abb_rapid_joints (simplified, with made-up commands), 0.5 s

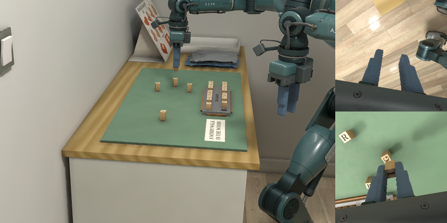R joints 106 119 -104 104 -98 90 33, 211 -605 92, 2 -1 -100, -74 -67 -1, 15. L joints 93 17 -90 99 93 -91 -9, 414 6 149, 0 1 -100, -100 1 0, 27. Torso joints 246. Base. Camera 1353 629 562, -62 -69 -36, -75 66 2
T_ROB_R: MoveAbsJ [105.5,119.1,-104.2,103.8,-97.6,90.3,33.2], v10, fine, tool0;
T_ROB_R: g_MoveTo 15.0;
T_ROB_L: MoveAbsJ [93.0,16.6,-89.7,98.7,92.8,-91.2,-8.6], v10, fine, tool0;
T_ROB_L: g_MoveTo 26.9;
Set_torso [246.3];
Set_base [0.0,0.0,0.0];

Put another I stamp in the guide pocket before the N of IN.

T_ROB_R: MoveAbsJ [105.0,113.0,-107.8,128.5,-96.8,89.9,19.1], v400, fine, tool0;
T_ROB_R: g_MoveTo 11.0;
T_ROB_L: MoveAbsJ [93.1,16.6,-89.7,98.7,92.9,-91.2,-8.7], v10, fine, tool0;
Set_torso [245.3];
